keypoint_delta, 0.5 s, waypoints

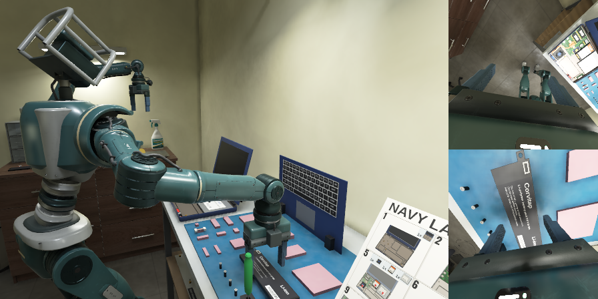R 106 438 601, 1 100 0, 94 -1 35, 80. L -430 84 1363, 0 100 0, 79 0 -62, 110. Base. Camera 490, 0 21 98, 100 1 0

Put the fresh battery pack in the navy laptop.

R501520503 L500500500 B500500500
